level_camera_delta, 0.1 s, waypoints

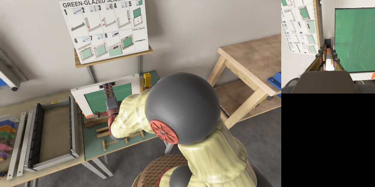R -181 570 504, -32 8 94, 3 100 -7, 11. Base. Head -19 52. Camera 875, 0 78 63, 100 0 0

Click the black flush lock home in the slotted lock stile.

R497502505499500499489 B501499500 E502500
